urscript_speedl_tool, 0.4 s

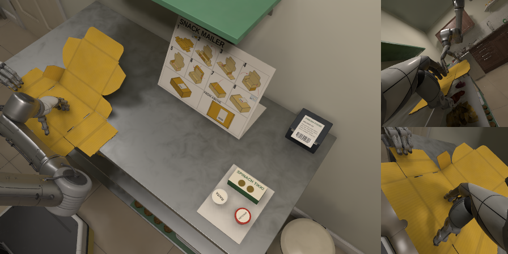R -534 997 656, -6 100 -8, 25 9 96, 104, tips 9 -10 133, 25 111 135, 7 112 136, -11 113 131. L -742 1010 821, 58 73 -36, -62 69 37, 64, tips 12 -11 134, 25 -91 135, 6 -91 135, -11 -91 131. Base. Camera 1872, 0 85 53, 100 0 0

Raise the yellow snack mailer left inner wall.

speedl(in_tool([0.001, -0.001, 0.000, 0.00, 0.00, 0.00]), a=5) # right
rq_move(0) # right
set_thumb([0.000, 0.000, 0.000]) # right
set_index([0.000, 0.000, 0.000]) # right
set_middle([0.000, 0.000, 0.000]) # right
set_ring([0.000, 0.000, 0.000]) # right
speedl(in_tool([0.002, -0.200, -0.096, 0.00, 0.00, 0.00]), a=5) # left
rq_move(99) # left
set_thumb([0.000, 0.000, 0.000]) # left
set_index([0.000, 0.000, 0.000]) # left
set_middle([0.000, 0.000, 0.000]) # left
set_ring([0.000, 0.000, 0.000]) # left
set_base([0.000, 0.000, 0.000])
